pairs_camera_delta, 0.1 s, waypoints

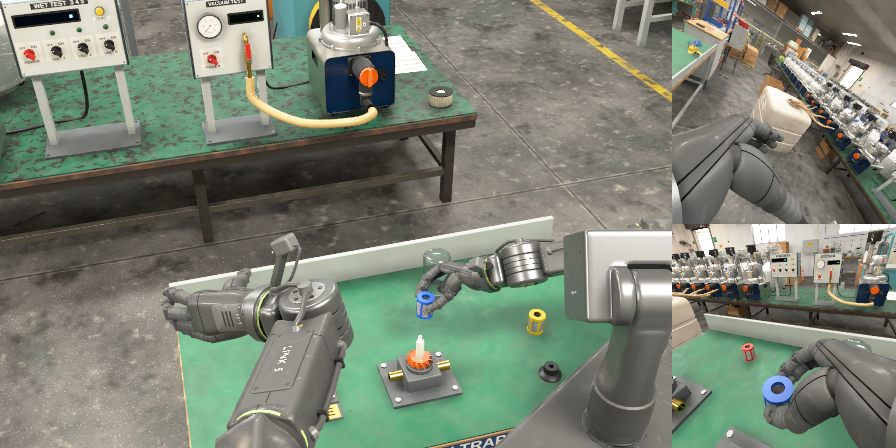R 166 141 1410, -63 73 25, -32 -54 78, 26, tips 13 21 104, 20 59 105, 6 60 105, -8 34 50, -18 33 45. L -161 77 967, -26 -23 94, 94 -27 20, 81, tips 13 10 103, 18 -89 104, 3 -89 105, -11 -90 102, -24 -88 86. Base. Camera 1058, -3 -82 -57

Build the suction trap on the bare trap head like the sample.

R: position x=-7 y=-7 z=-40 rotation rx=-0.4 ry=-7.1 rz=-4.9 grip=-15 thumb thumb_x=+1 thumb_y=+11 thumb_z=-2 index index_x=-1 index_y=-6 index_z=-1 middle middle_x=+0 middle_y=-6 middle_z=-2 ring ring_x=+0 ring_y=+0 ring_z=-1 little little_x=+0 little_y=+0 little_z=-1 | L: position x=+0 y=+0 z=+0 | base forward=+0 left=+0 turn_left=+0.0
